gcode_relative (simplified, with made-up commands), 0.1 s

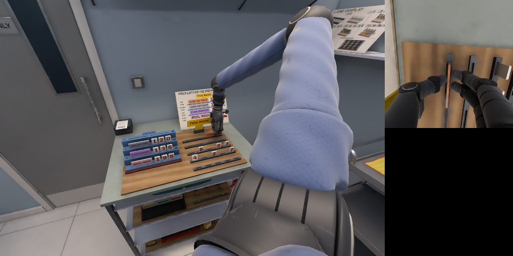R 520 -856 913, 1 -1 -100, -83 56 -1, 9, tips 0 -16 176, 15 15 178, -15 16 177. Base. Head -51 33. Camera 109 -80 1515, 52 -65 -56, -78 -62 0

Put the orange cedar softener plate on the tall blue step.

G91 G1 X0.2 Y-0.2 Z-0.4 A0.0 B0.0 C0.0 S4.0
M100 (thumb) 0.0 1.6 1.3
M100 (index) 0.0 -1.1 0.5
M100 (middle) 0.0 -1.0 0.5
